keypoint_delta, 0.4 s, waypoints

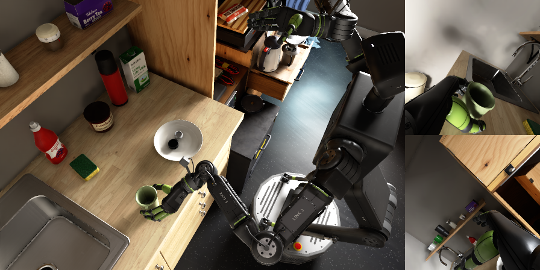R 173 480 671, -82 4 -58, -58 -5 81, 96, tips 15 -12 123, 21 106 124, 4 106 125, -13 107 122, -28 104 102. L -184 922 353, -89 43 15, 17 1 98, 74, tips 15 -2 125, 21 -91 126, 4 -91 125, -12 -91 121, -28 -90 108. Camera 990, 0 83 56, 100 0 0

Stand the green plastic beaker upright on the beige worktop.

R500500500500500500500500500 L530481495504500521497500477t500515499i500486498m500485500r500486501l500487494
